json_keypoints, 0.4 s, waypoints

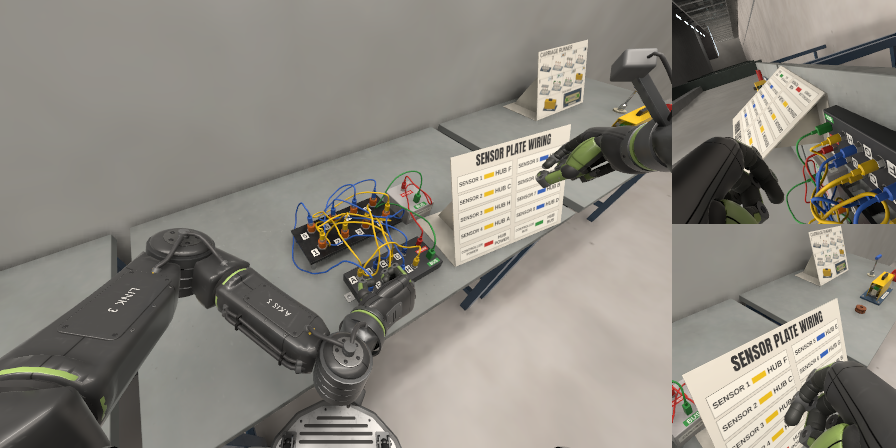R 466 -358 339, 29 36 -88, 77 -64 -1, 13, tips 18 27 106, 18 67 108, 6 43 75, -10 40 66, -21 39 59. L 366 -90 164, 90 12 -41, -13 99 1, 11, tips 18 -28 106, 17 -66 108, 7 -43 74, -10 -40 66, -21 -39 59. Base. Head 0 48. Camera 101 -3 617, 67 0 -74, 0 -100 0
{"right": {"points": [430.7, -402.1, 445.6, 452.9, -347.9, 339.6, 478.4, -369.0, 339.3], "thumb": [17.8, 27.1, 106.2], "index": [17.5, 67.3, 107.7], "middle": [5.6, 43.3, 74.5], "ring": [-9.6, 39.7, 65.7], "little": [-20.9, 39.1, 59.5]}, "left": {"points": [257.2, -104.7, 213.6, 363.6, -74.6, 164.4, 367.6, -105.2, 164.1], "thumb": [17.7, -28.5, 106.4], "index": [17.4, -65.5, 107.8], "middle": [6.6, -43.1, 74.0], "ring": [-9.6, -40.1, 66.0], "little": [-21.3, -39.3, 59.3]}, "base": [0.0, 0.0, 0.000], "head": [0.000, 0.839]}

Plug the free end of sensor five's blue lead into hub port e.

{"right": {"points": [430.4, -401.9, 445.9, 452.6, -347.8, 339.8, 478.3, -369.0, 339.5], "thumb": [17.8, 26.9, 106.2], "index": [17.5, 67.3, 107.6], "middle": [5.6, 43.4, 74.6], "ring": [-9.7, 39.7, 65.8], "little": [-21.5, 39.5, 58.7]}, "left": {"points": [257.4, -105.9, 223.1, 363.1, -70.2, 174.2, 368.6, -111.5, 173.9], "thumb": [16.7, -18.5, 107.4], "index": [16.4, -77.6, 107.8], "middle": [6.6, -43.2, 74.2], "ring": [-9.7, -40.2, 65.5], "little": [-21.2, -39.3, 59.3]}, "base": [0.1, 0.2, 0.000], "head": [-0.001, 0.837]}
